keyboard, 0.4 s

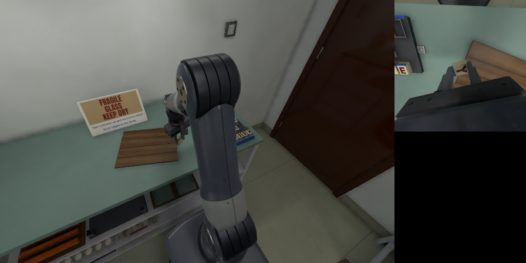R -88 580 492, 0 100 1, -71 0 -70, 34. Base. Head -26 47. Camera 1522, 0 73 69, 100 0 0

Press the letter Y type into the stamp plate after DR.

> d50 r3 k1 e33 x10
